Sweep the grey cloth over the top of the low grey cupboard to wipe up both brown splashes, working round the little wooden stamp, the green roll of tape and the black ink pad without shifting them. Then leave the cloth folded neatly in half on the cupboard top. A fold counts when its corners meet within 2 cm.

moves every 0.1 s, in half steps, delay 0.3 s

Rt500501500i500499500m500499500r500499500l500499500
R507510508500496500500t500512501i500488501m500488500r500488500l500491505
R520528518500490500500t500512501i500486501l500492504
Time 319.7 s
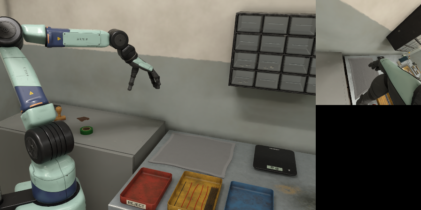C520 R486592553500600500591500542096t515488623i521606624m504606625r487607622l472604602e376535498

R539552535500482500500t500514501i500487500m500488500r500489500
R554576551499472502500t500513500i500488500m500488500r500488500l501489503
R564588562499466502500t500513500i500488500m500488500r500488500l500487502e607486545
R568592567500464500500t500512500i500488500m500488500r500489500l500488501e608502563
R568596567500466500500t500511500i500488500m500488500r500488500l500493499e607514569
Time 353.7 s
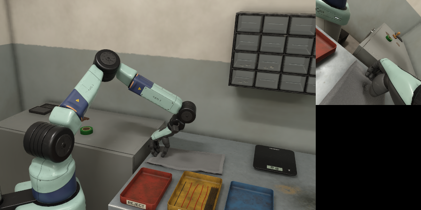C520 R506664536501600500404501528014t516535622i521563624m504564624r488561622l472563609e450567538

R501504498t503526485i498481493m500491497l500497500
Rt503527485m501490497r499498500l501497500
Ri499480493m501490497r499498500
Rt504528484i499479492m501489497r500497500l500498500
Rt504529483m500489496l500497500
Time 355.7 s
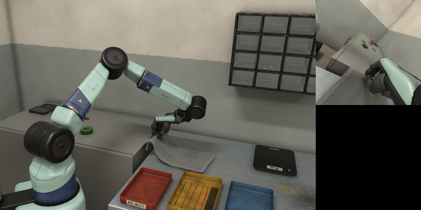C520 R504646548472595516417468546000t518544621i523559626m505557625r487552622l472553609e458563531

R500500500
Ri497474488
Rt504533480i498474488m501487494r500499500
hold
hold
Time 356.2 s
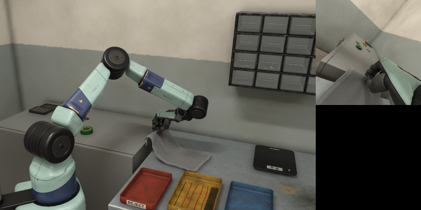C520 R504643551468593520421463549000t517545622i521559626m504557625r487551622l472553609e460563530

Rl500499500
hold
R497500512500506500500m500486493
R493500530500512500500
R487500556500522500500
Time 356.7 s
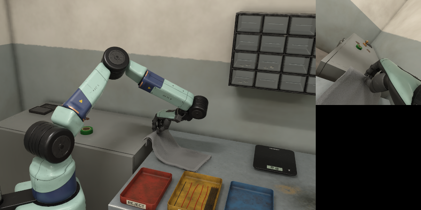C520 R504643551468593520421463549000t518545622i523559626m505557626r487550622l472552609e460563530

R482500578500528500500
R476500590500530500500
R473500596500530500500
R470500594500526500500e449498525
R465500594503522499500e445506529
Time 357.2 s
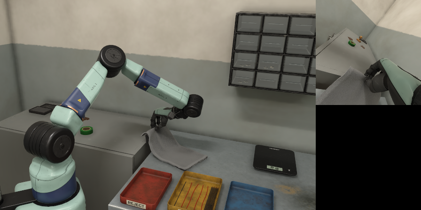C520 R501644562471593524429463560000t518545622i523559626m505557626r487550622l472552609e456561531

R462500592503516499500
R458500591501512498500e449508525
R453498588e444518531
R445500585e445518529
R440506578495498496500
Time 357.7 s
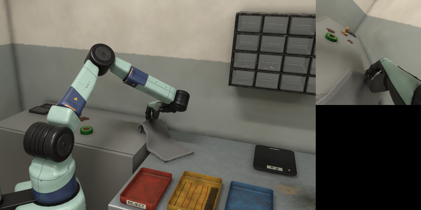C520 R494644585476593529441462571000t518545622i523559626m505557626r487550622l472552609e444561537

R434514571487494490500
R429520562481488485500
R428522555480486482500
R428522546481484480500
R428522542482484481500
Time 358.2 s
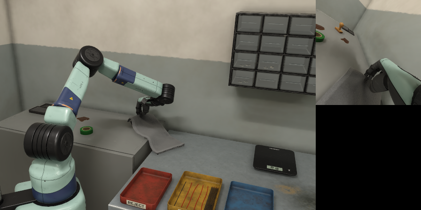C520 R480645603480595523439469573000t518545622i523559626m505557626r487550622l472552609e431564543

R430522538482482481500
R431522534482484481500
R430518532485484484500i497474488
R429512529491484487500
R430508527494484493500
